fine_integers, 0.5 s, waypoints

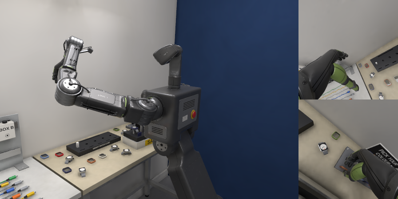R 534 -345 85, -25 1 -97, 97 -1 -25, 16, tips 15 32 124, 24 62 125, 6 62 125, -10 40 66, -21 40 59. L 498 289 462, 0 0 -100, -100 0 0, 96, tips 15 12 123, 21 -106 124, 4 -106 125, -13 -107 122, -28 -104 102. Base. Camera -532 947 657, 58 -78 -23, -80 -60 3
53409,-34547,8476,-20881,-20728,2552,1576,1537,3154,12416,2365,6231,12524,614,6229,12493,-1007,4020,6591,-2121,3952,5903,49796,28865,46220,22192,-22180,-7,9600,1507,1200,12308,2109,-10564,12424,398,-10617,12530,-1253,-10691,12153,-2813,-10437,10222,0,0,0

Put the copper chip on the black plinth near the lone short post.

53352,-35393,7319,-20888,-20732,2642,1557,1535,3146,12419,2364,6231,12576,616,6237,12491,-1014,4017,6562,-2156,3953,5833,49798,28905,46214,22186,-22173,3,9600,1507,1200,12308,2109,-10564,12424,398,-10617,12531,-1253,-10691,12153,-2813,-10437,10222,5,-15,-2
